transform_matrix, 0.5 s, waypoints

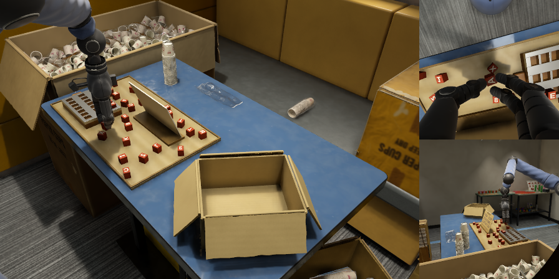R 437 -643 832, -1 2 -100, 85 53 0, 11, tips 0 -16 176, 15 22 178, -15 13 176. Base. Camera -432 -1117 1492, 77 13 -62, 16 -99 0
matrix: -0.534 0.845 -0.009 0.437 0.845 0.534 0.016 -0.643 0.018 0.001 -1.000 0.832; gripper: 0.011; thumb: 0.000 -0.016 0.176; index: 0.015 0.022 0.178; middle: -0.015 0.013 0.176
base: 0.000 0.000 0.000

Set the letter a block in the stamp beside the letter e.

matrix: -0.891 0.453 -0.023 0.513 0.453 0.891 0.027 -0.608 0.033 0.014 -0.999 0.846; gripper: 0.000; thumb: 0.000 -0.009 0.174; index: 0.015 0.011 0.175; middle: -0.015 0.011 0.175
